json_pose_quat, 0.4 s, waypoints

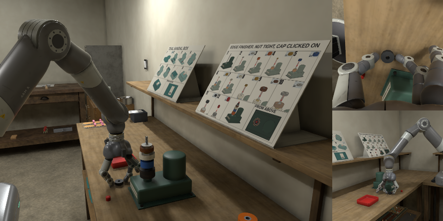R 503 302 24, 1 0 -100, 98 17 1, 41, tips 0 -34 176, 30 106 171, 0 31 178, -30 106 171. Camera 264 -660 543, 42 88 -23, 90 -43 0
{"arm": {"position": [0.503, 0.302, 0.024], "rotation": [0.001, 0.643, 0.766, 0.003], "gripper": 0.041, "thumb": [0.000, -0.034, 0.176], "index": [0.030, 0.106, 0.171], "middle": [0.000, 0.031, 0.178], "ring": [-0.030, 0.106, 0.171]}}

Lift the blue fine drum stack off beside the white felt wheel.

{"arm": {"position": [0.500, 0.302, 0.046], "rotation": [0.001, 0.653, 0.758, 0.003], "gripper": 0.061, "thumb": [0.000, -0.046, 0.176], "index": [0.030, 0.124, 0.159], "middle": [0.000, 0.044, 0.178], "ring": [-0.030, 0.124, 0.157]}}
